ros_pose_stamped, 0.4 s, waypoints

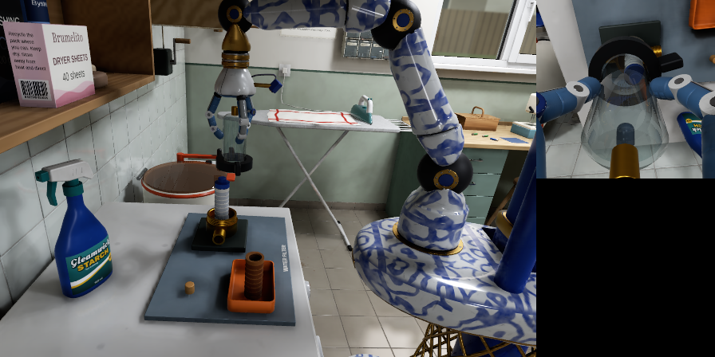R 541 25 283, -1 0 -100, 43 90 0, 49, tips 0 -33 146, 28 16 146, -28 16 146. Base. Camera 344 787 500, 13 -91 -38, -98 -17 6
pose: {position: {x: 0.5411, y: 0.0254, z: 0.2826}, orientation: {x: -0.221, y: -0.975, z: -0.001, w: 0.004}}
gripper: {position: 0.0488}
thumb: {thumb_x: 0.0000, thumb_y: -0.0326, thumb_z: 0.1457}
index: {index_x: 0.0276, index_y: 0.0160, index_z: 0.1459}
middle: {middle_x: -0.0283, middle_y: 0.0162, middle_z: 0.1457}
base: {forward: 0.0000, left: 0.0000, turn_left: 0.000}

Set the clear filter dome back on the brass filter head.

pose: {position: {x: 0.5653, y: 0.0433, z: 0.2768}, orientation: {x: -0.231, y: -0.973, z: -0.005, w: 0.002}}
gripper: {position: 0.0339}
thumb: {thumb_x: 0.0000, thumb_y: -0.0083, thumb_z: 0.1357}
index: {index_x: -0.0014, index_y: -0.0019, index_z: 0.1309}
middle: {middle_x: 0.0010, middle_y: -0.0014, middle_z: 0.1307}
